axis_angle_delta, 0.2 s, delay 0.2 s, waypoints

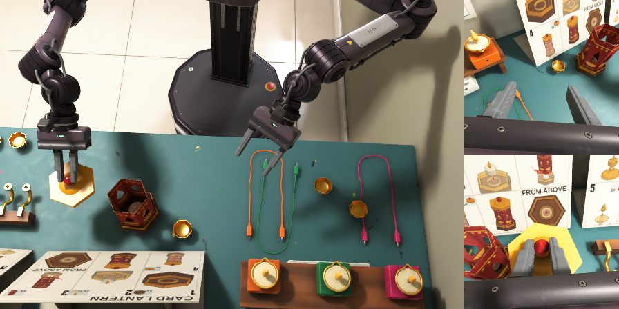R 742 -212 1001, 77 17 -62, 22 -98 0, 20. L 607 213 1040, 71 -33 -62, -42 -91 0, 70. Camera 1007 241 2035, -37 -7 -92, -24 97 2

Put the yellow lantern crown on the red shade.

right position: -0.2 8.8 3.0; rotation: 0.00 0.01 1.00 5.0; gripper: 0.0
left position: 0.0 0.0 0.0
